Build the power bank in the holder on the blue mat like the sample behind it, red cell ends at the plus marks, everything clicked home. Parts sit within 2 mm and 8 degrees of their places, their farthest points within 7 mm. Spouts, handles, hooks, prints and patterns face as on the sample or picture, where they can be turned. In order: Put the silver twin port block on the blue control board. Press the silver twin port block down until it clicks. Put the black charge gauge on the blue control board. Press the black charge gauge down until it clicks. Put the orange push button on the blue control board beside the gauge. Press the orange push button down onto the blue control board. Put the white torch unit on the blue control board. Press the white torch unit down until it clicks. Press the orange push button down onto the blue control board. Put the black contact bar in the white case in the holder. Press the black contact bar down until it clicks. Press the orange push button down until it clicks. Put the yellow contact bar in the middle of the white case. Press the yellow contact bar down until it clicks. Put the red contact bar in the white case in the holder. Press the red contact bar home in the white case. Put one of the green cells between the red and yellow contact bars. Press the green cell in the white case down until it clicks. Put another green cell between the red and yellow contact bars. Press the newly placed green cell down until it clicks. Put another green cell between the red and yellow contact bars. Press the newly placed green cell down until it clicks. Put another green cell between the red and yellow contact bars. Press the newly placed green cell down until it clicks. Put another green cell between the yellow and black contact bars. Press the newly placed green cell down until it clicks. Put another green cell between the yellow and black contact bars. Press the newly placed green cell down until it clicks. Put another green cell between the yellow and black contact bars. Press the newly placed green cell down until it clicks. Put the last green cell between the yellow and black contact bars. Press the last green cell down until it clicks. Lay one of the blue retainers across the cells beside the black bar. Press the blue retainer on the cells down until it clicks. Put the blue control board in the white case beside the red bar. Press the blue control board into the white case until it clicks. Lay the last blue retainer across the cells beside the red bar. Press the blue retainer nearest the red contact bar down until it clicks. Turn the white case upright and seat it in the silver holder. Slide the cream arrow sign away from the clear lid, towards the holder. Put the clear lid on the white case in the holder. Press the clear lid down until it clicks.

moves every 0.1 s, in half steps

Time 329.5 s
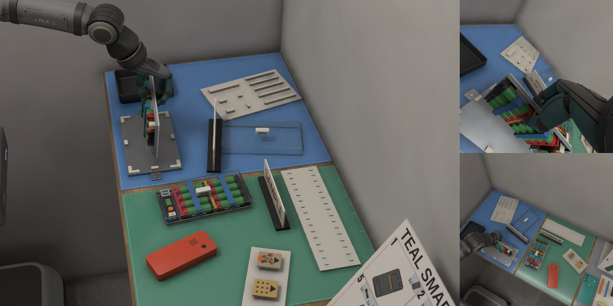C542 R455735556488599494598513517013t513519605i519544606m502544605e358680557

R464508492493498527500
R474510495493498527500m502491495
R482512497497498524500m501490495
R491512497497498520500
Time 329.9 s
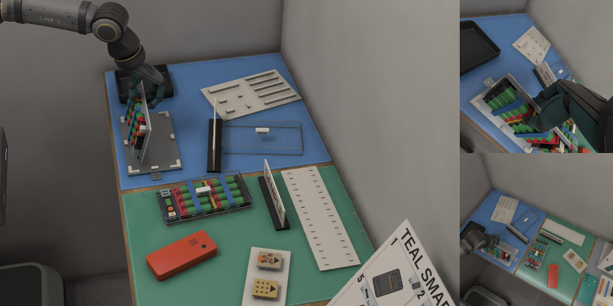C542 R450737555472596491594529518013t513519605i519544606m504545605e360682558

R495508497m500489494
Rm501490494
R500500500499500502500
Rm498489493
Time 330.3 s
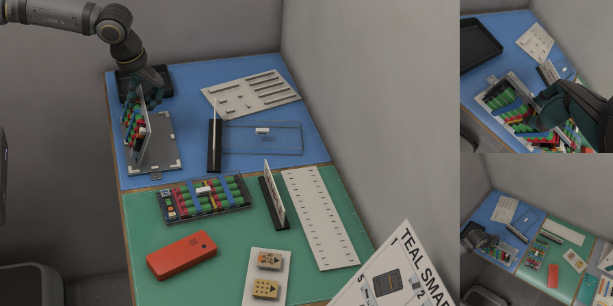C542 R449738555469595490593532518013t513519605i519544606m506545605e362683559

hold
R499496498m500490494
Rm503492496
hold
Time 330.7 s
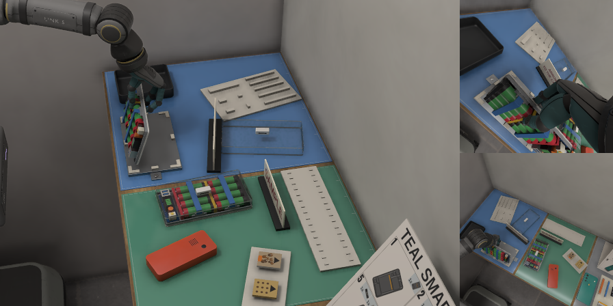C542 R449738555469594490593533518013t513519605i519544606m503545605e362683559

Rm501491496
Rm501490495
R502498501
R510508505498498507500e522514518
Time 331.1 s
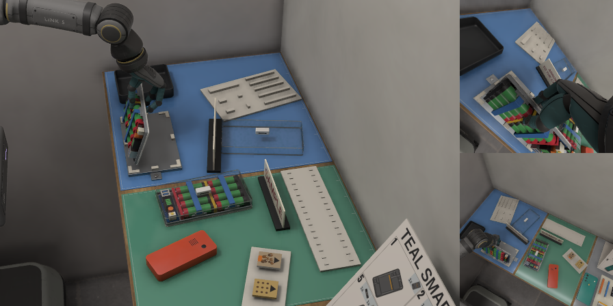C542 R449738555469594490593533518013t513519605i519544606m503544605e362683559

R517518509495498512500
R520522511492496515500
R517520509492496515500
R512514505495498512500i497483492
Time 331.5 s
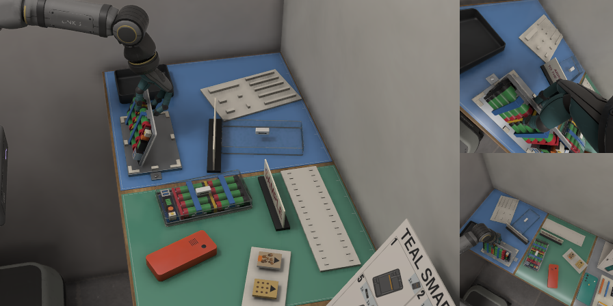C542 R452742557461591484589542519013t513519605i519544606m502544605e369688564

R507510502498500509500
hold
R502500499
hold
R499498498
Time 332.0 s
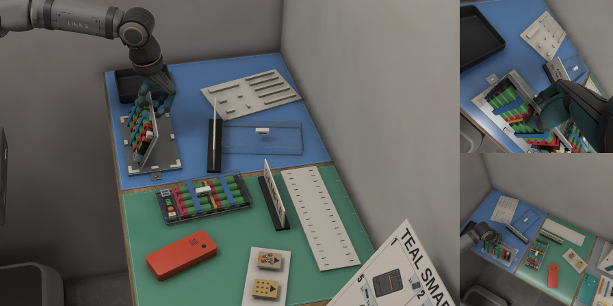C542 R453744557458590485588544518013t513519605i518544606m502544605e372690564

R499498498
hold
hold
R499498498499498502500
hold
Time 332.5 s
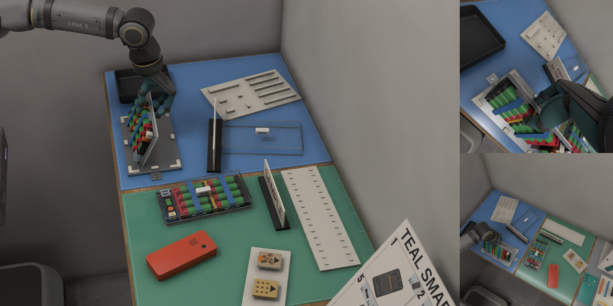C542 R453744557458589484588545519013t513519605i518544606m502544605e372690564

R498500499498498507500t501526492
R495500497498498509500
R495502497498500513500
R497504497496500516500
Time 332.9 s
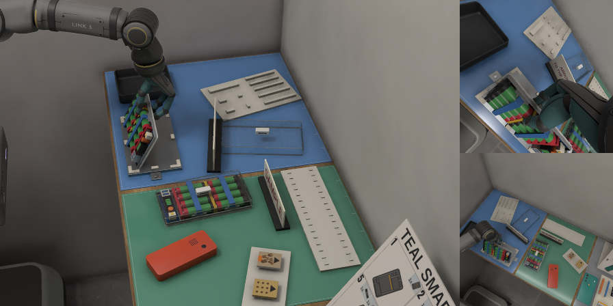C542 R452744557453586483585550519013t513519605i518544606m502544605e374691564

R498504499496500516500
R500504500496500516500
R499502498499500511500i498482491
R499500498
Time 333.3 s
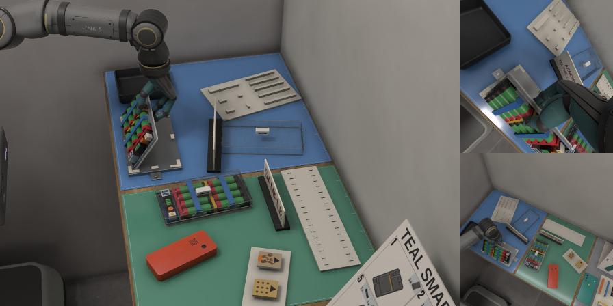C542 R452745557446582481580557518013t513519605i518544606m502544605e379695564

hold
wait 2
R501500498t501520495i499486494m501493496
R501500498500502500500t500507499i500495498m501497499
Rt500499500i500501500m500501500
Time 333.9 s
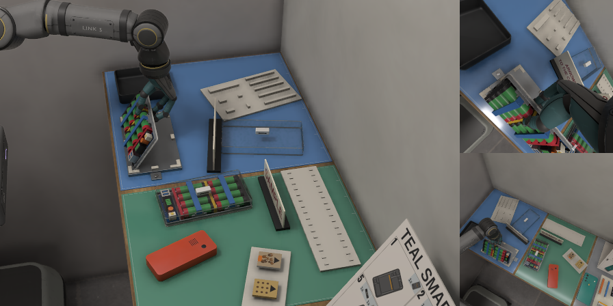C542 R452745557446582482580557518014t512518605i517545606m503545605e379695564

R499498496502504501500t500499500i500501500m500501500
R496498495504504501500t500499500i500502500m500502500
R496496495506506500500t500498500i500502500m500502500
R495496497t500496499i500507499m500507499
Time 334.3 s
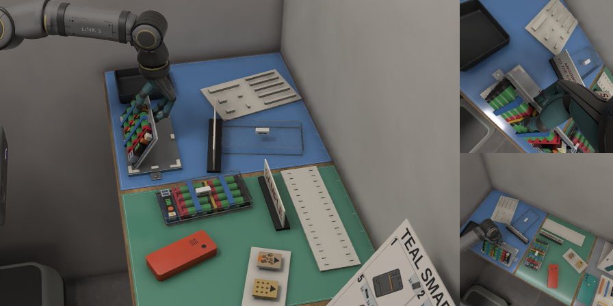C542 R451745556445582485581557517020t513516605i517548606m502548606e379695563

R495498497504504501500t500493499i500516499m500513499
R495498497504504499500t500497500i500517498m500514499
R497498497504504499500t500502500m501513499
Rt500505500i501501500m502507499
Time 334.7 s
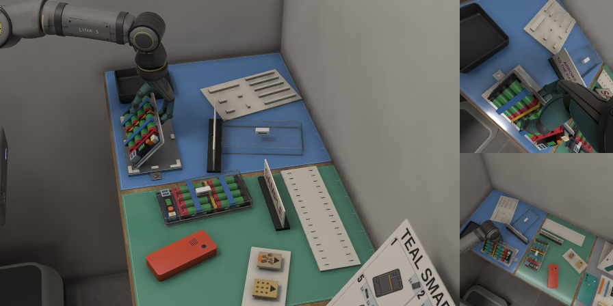C542 R450745556445583488581556516040t513513604i517566604m503566605e378693563

Rt500506500i501496501
Ri500494501m501499500
Ri500494500m500495501
Ri500495500m499494501
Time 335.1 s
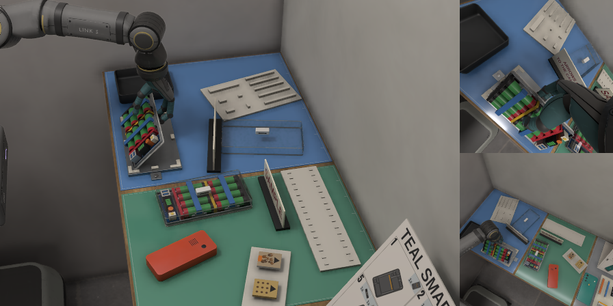C542 R450745556445583489581556516033t513518604i518562606m504564605e378693563

Ri500495500
Ri500496499
hold
hold
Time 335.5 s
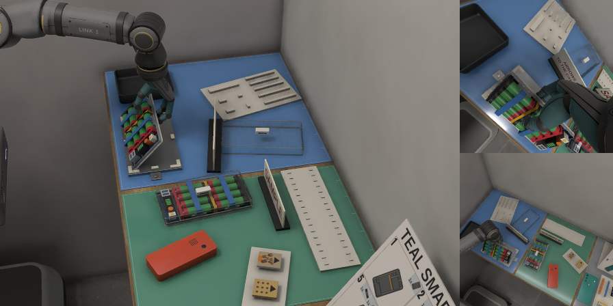C542 R450745556445583489581556516030t513518605i518560605m503561605e378693563

hold
R502500501
R505502503
R507506504
R508508506i499499500
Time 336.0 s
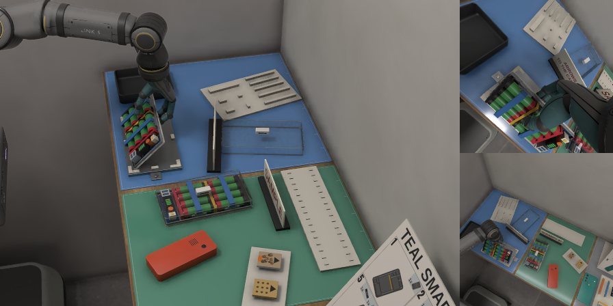C542 R451746557445583489581556516030t513518605i518560605m503561605e378694563

R509508508
R509508510
R509508510
R507508508
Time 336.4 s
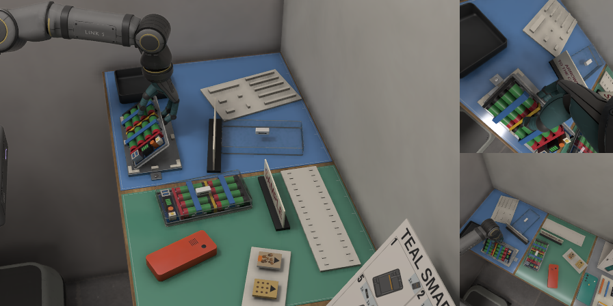C542 R453747559445583489581556516030t513518605i517560605m503561605e380696563

R504506505
Ri501499500m500499500
hold
hold
R498500499501500498500
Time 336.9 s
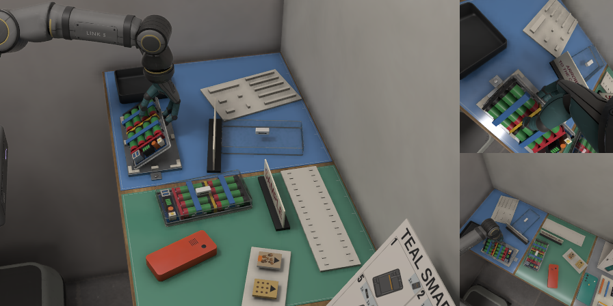C542 R453748559445583489581556516030t513518605i518561606m503561605e380696564

R496502499502502493500
R496506499m501498500
R497510497
R501514496
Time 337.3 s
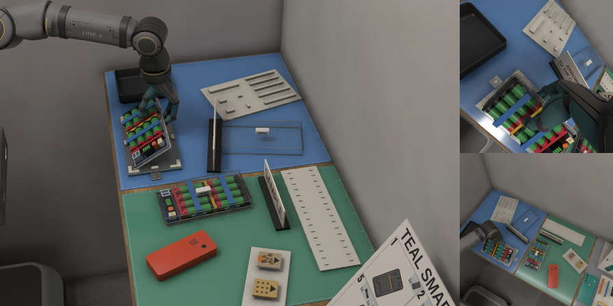C542 R453749559448585490583553516030t513518605i518561606m504560605e379695564

R501514498i500498499
R501512498m499500500
R500510500m499501500
hold
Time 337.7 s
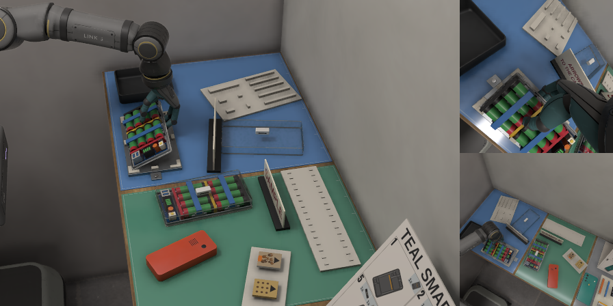C542 R453752559447584490583553516030t513518605i518561605m503560605e379695564

Rm500501500
R499500498
hold
Ri499498500
hold
R498500499501498498500t500498500i499500501m500502500
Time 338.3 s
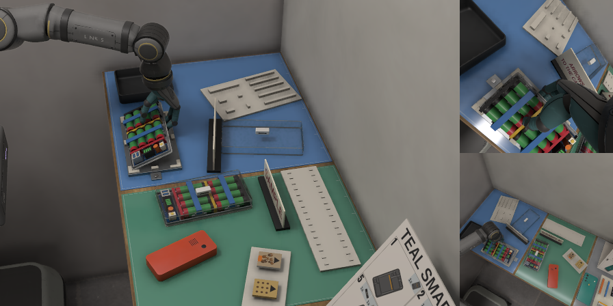C542 R453752559448585490583553516030t513518605i517561605m503561605e379695564

R498502499503498495500i500501501
R500504500502498493500
R502506501
R505508503t500497500i500500499m500502500
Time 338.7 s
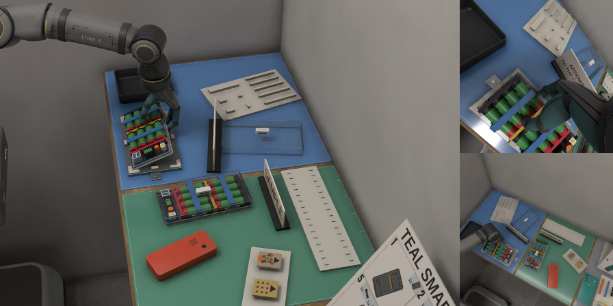C542 R454753559450586490584551517034t512516604i517564606m503563605e378694564

R507508502
R507506502501500498500t500496500i501502500m500504500
R509504502502500493500i501502500
R507502502
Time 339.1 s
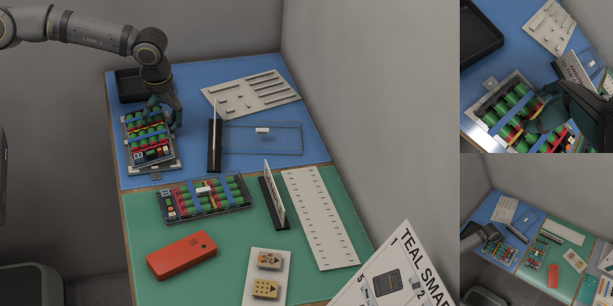C542 R455755560452587491585549518042t512513605i518568605m503567606e378695565

R502500501501500496500
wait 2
Ri499498500
hold
R502498499501500496500i499497500
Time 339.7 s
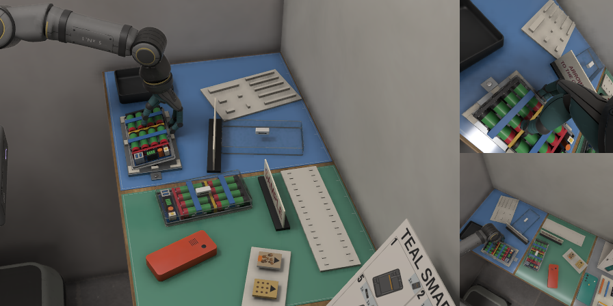C542 R455755560453588491586548517043t512512604i518568605m503567606e378695565

R504500501503500489500
R504500501504500484500
R504500501504500484500i500497500
R504500499502500487500t500498500i501500500m500502500e483490505
